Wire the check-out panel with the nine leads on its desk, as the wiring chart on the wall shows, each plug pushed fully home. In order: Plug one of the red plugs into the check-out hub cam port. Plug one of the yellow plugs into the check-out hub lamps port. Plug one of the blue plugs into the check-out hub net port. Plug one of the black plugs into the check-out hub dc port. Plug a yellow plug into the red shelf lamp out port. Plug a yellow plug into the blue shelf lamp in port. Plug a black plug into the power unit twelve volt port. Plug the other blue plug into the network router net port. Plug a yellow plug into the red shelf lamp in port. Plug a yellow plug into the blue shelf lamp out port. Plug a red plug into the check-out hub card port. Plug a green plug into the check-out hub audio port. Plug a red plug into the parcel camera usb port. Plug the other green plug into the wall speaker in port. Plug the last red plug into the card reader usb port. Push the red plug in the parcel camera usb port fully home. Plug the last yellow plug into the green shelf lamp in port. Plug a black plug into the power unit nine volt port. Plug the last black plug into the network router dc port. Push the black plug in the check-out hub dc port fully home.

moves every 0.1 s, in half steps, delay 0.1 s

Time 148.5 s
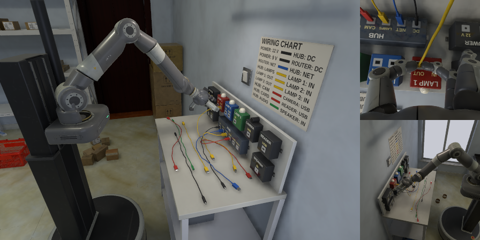C526 R557623539578560516479503598008t500482657i530607671m500514660r470595676e440511502

hold
R510500501
R502500500
R498500500
R496500500
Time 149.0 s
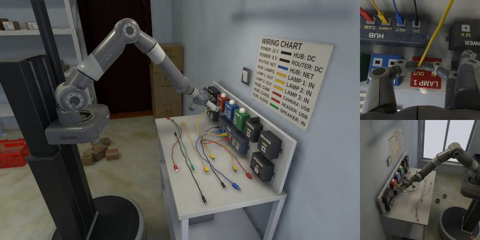C526 R557623539579560515479503598008t500482658i530607671m500513660r470595676e439510502

R496500498t500513492m500478486r500499501
Rt500511494m500482489
Rt500513493m500480487
Rt500514491m500478485
Rt500511494m500482489
R498502500t500504498m500493497
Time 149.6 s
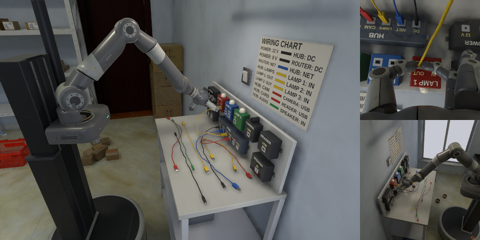C526 R557623539579560515479503598008t500482658i530607671m500513660r470594677e439510502

Rt500499500m500501500
Rt500497500m500502500
R500500500t500496500m500504500
R496490498t500495500m500505500
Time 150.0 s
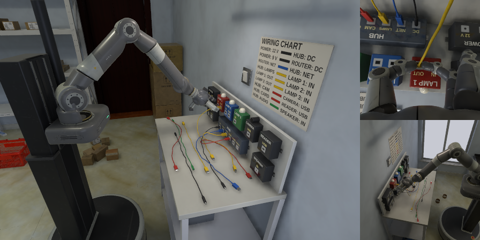C526 R557623539578560515478503598011t500480658i530607671m500514660r470594677e439510503

R490480497500500502500t500496500i500508494m500507500r500515492
R483476496499500508500i500507495r500520488
R483476496500498514500t500499500i500513490r500521487
R485474496501496522500r500516489
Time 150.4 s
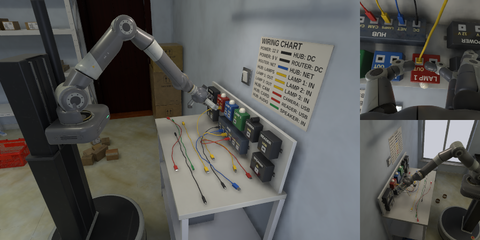C526 R554619539576563516478502598021t500476658i530611668m500521660r470608669e436508503

R487472494501496528500i500506495r500510492
R485470496502494530500i500505496r500508494
R486470498499494528500i500505496r500505496e474502533
R487476495499496524500i500505496
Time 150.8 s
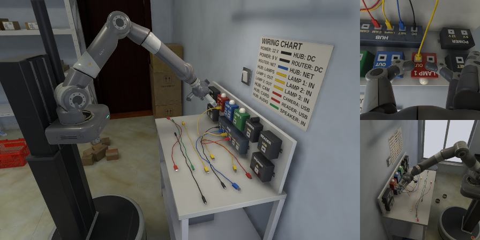C526 R551614538563575519475497597023t500476658i530618663m500522661r470621659e429504506

R490482499500498518500i500504496
R494490497500500514500r500502498
R496494497499500510500i500503497
R498496498
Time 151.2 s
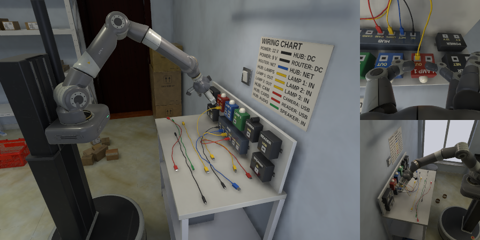C526 R548610537551584520473493596023t500476658i530621661m500522661r470622659e427505509

R500496500500498502500
hold
Ri500504496
hold
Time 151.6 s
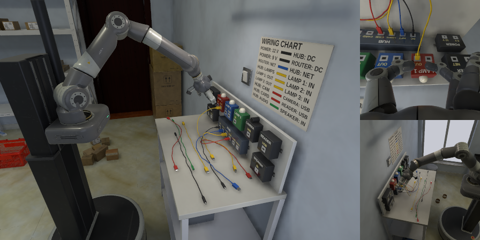C526 R548610537549585520473493596023t500476658i530622659m500522661r470623659e428505509

hold
R489504489500506502500
R475508479500512502500i500503498
R459512465502518502500
R448518452502524504500
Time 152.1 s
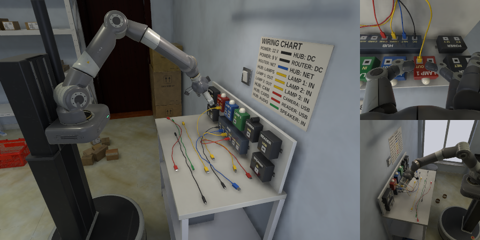C526 R544611534550585518479492597023t500476658i530623658m500522661r470623659e426504509

R438522441503530506500
R434526438503534508500e456488515
R448526438501536506500e463502529
R471528443498536504500e477516539
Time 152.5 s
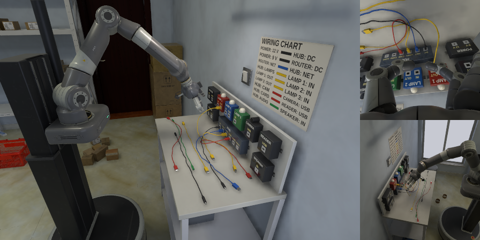C526 R531616521549587509502489599023t500476658i530625657m500522661r470623659e417499509

R492528449498538504500e490532552
R504528453498538504500e497546561
R511526456496536502500
R511524454496536502500
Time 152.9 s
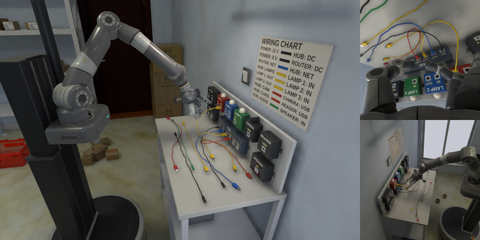C526 R529622509548588495530489595023t500476658i530625657m500522661r470623659e414505519

R511524454496538502500
R511526454496538502500
R511526456496536502500
R513526454498536502500
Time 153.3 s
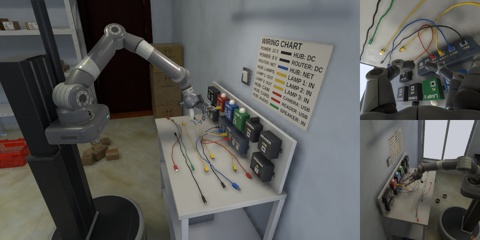C526 R532628499542588480556492582023t500476658i530625657m500522661r470623659e417518530

R512526452498536500500
R512526452498536500500
R513526456498536502500e533568520
R517524456496536502500
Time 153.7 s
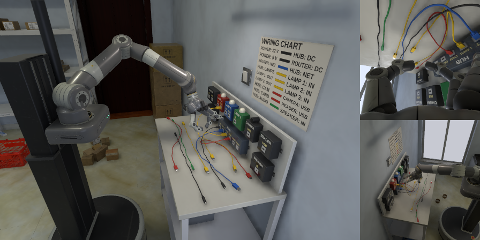C526 R534633489534589468577494563023t500476658i530625657m500522661r470623659e423531536

R521526457496536500500
R525526457496536498500
R529526456496536498500
R529526458496534498500
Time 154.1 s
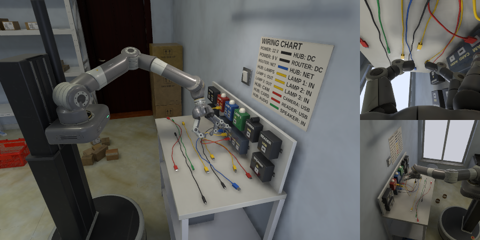C526 R539639479523587457592496539023t500476658i530625657m500522661r470623659e432547538

R522534469498526498500
R514540480498516500500
R507536489500508500500e515534494
R502528496
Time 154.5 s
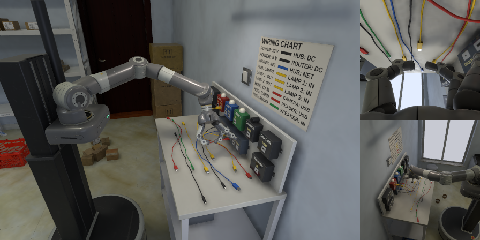C526 R543647473514587452597496522023t500476658i530625657m500522661r470623659e442559534

R500516500
R500508500
hold
hold
